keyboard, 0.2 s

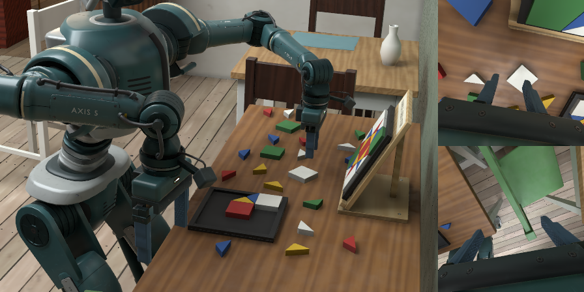R -75 598 967, 0 100 0, -42 0 -91, 110. L 255 751 1650, 0 100 0, -30 0 -95, 46. Base. Camera 818, 1 41 91, 100 -2 0

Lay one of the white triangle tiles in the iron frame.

L> d35 w44
